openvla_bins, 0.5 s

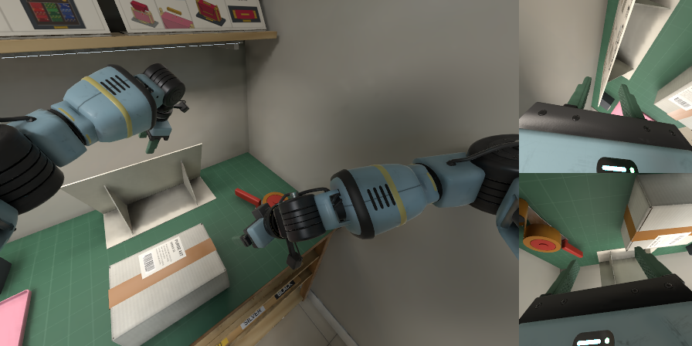R -19 146 514, -46 32 83, -70 44 -56, 100. L -342 -94 578, -57 54 62, 50 83 -25, 50. Base. Camera 627, 0 -78 -62

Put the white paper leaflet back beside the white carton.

128 128 128 128 128 128 232 115 140 132 128 127 127 126 128 128 128
